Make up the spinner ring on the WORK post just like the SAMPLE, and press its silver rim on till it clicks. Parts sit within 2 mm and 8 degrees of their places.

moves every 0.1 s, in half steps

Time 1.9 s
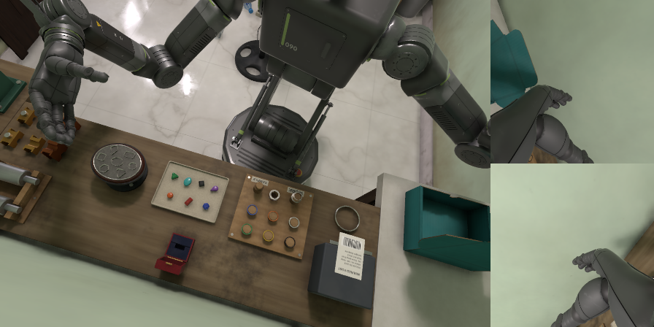C568 R443596309574484435441530425096t515488623i521606624m504606625r487607622l472604602e455662390 L607578283414490450457462582096t515512623i521394624m504394625r487393622l472396602e672643326

R499498502 L499498502
Rm500498500
Ri498500500m500481499r500489501l500498501
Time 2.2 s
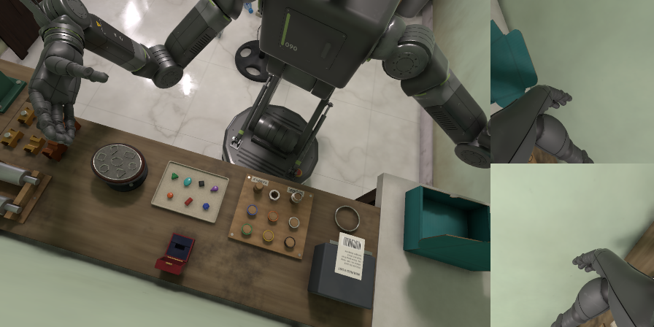C568 R443596309574484435441530425096t515488623i521606624m504605625r487606622l472604602e455662390 L607578283414490450457462582096t515512623i521394624m504394625r487393622l472396602e672643326

Ri496500500m500456485r500458494l502476507
Ri495500500m502444462r502436467l506446496
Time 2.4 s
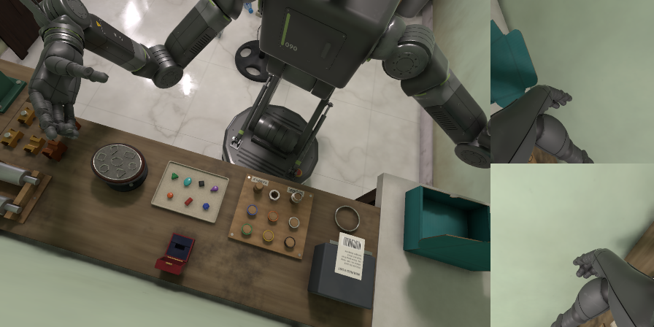C568 R443596309574484435441530425086t515488623i518605624m504573618r487578620l473590608e455662390 L607578283414490450457462582096t515512623i521394624m504394625r487393622l472396602e672643326

Rm502458456r503448447l507438468
Ri498500500m502481468r502475456l504462454
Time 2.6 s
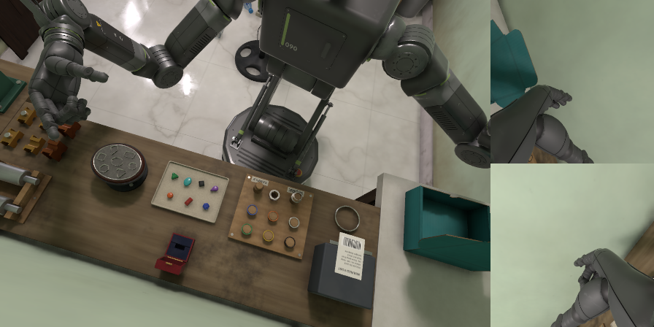C568 R443596309574484435441530425072t515488623i516604624m506545586r490540581l478542587e455662390 L607578283414490450457462582096t515512623i521394624m504394625r487393622l472396602e672643326

Rl502488462
Rm500499494l500500484
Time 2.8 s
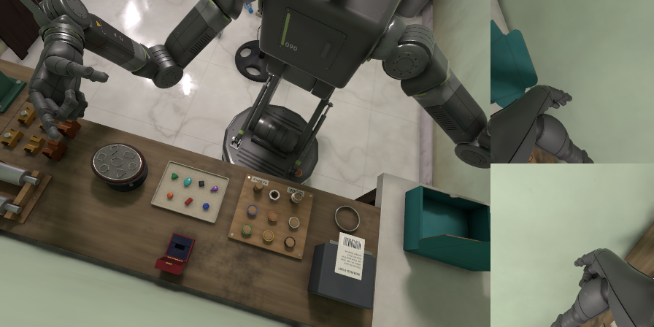C568 R443596309574484435441530425071t515488623i516605624m506543579r490539571l478539565e455662390 L607578283414490450457462582096t515512623i521394624m504394625r487393622l472396602e672643326

Ri500499500m500500495r500501495l501500494
R506500501498498504500t500506501i499494501
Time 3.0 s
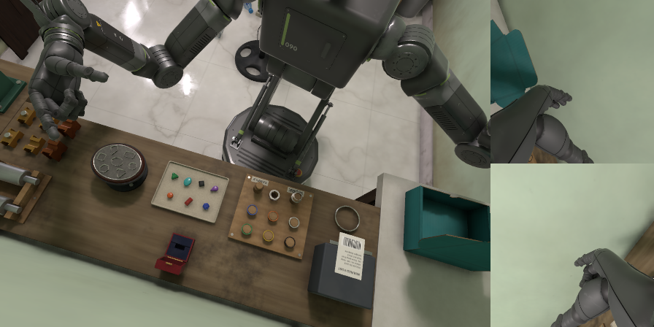C568 R443596309574484435441530425071t515488623i516604624m506543575r490539568l479539560e455662390 L607578283414490450457462582096t515512623i521394624m504394625r487393622l472396602e672643326

R514502498499496513500t500511501i499489501
R526504492496492523500t500512501i500485501
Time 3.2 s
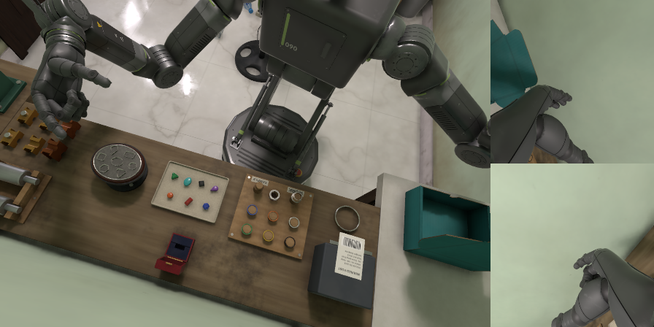C568 R445597309576488437441526424059t515496624i515596625m506543574r490540567l479539559e455662390 L607578283414490450457462582096t515512623i521394624m504394625r487393622l472396602e672643326

R539506487497486531500t500513500i500486500
R553510480495482540500t500513500i500487500
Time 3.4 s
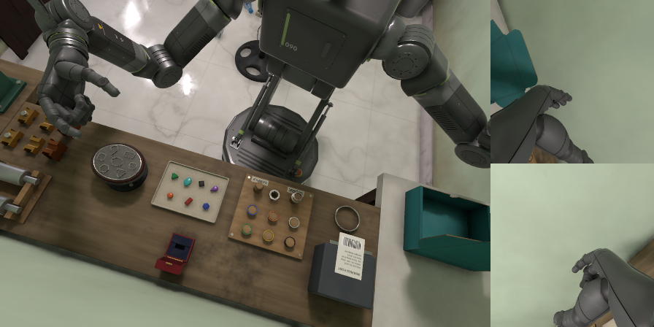C568 R450598307581497441443518420047t515503624i515587625m506543574r490540566l479539559e454661389 L607578283414490450457462582096t515512623i521394624m504394625r487393622l472396602e672643326

R565514477494480548500t500513500i500488500e501490483
R575518475493478554500t500513500i500487500e505490480
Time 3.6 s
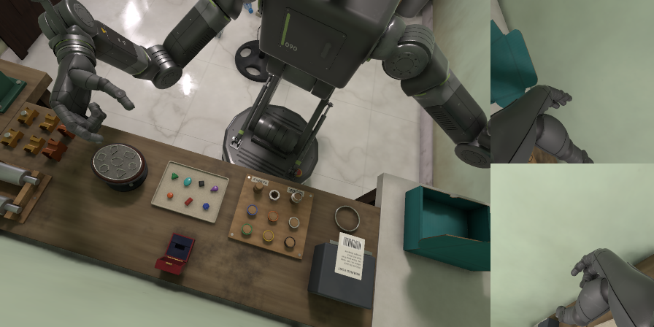C568 R455600305584507446445509417038t515509624i515581625m506543574r490540566l479539559e454660388 L607578283414490450457462582096t515512623i521394624m504394625r487393622l472396602e672643326

R582522473494478557500t500512500i500495500e503488479
R582524473494478557500t500509500i500495500e503486479
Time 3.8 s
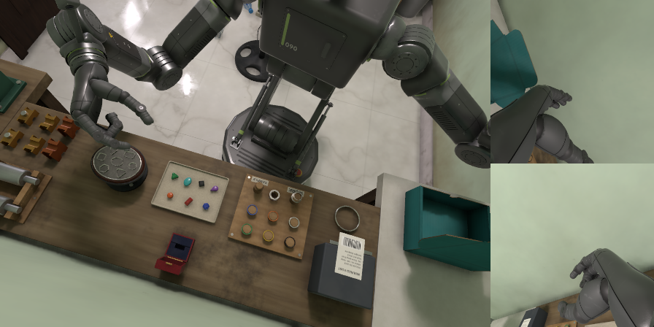C568 R464603302585524452452496412027t515517624i515575625m506543574r490540566l479539559e455659385 L607578283414490450457462582096t515512623i521394624m504394625r487393622l472396602e672643326

R582526473492478556500t500502500i500494500e504484476
R584526474492476556500t501515497i502479496m500500498r500500498l500501498e505482474
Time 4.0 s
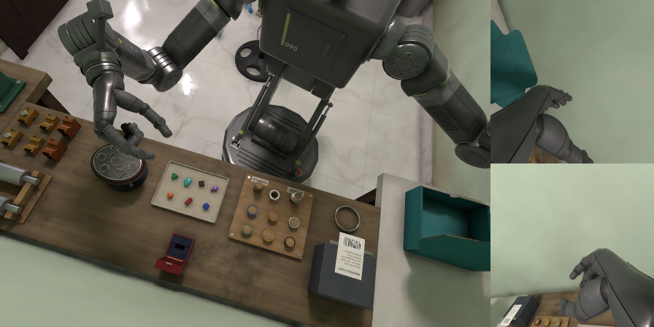C568 R473607299582540459461485409023t515521624i515573625m506543574r490540566l479539559e455658383 L607578283414490450457462582096t515512623i521394624m504394625r487393622l472396602e672643326

R584528474494478557500t500501500i500499500m500500501r500501500l500500501e506480472
R584530474494478557500t501512498i501492498m500500499r500501499l500500499e507480470
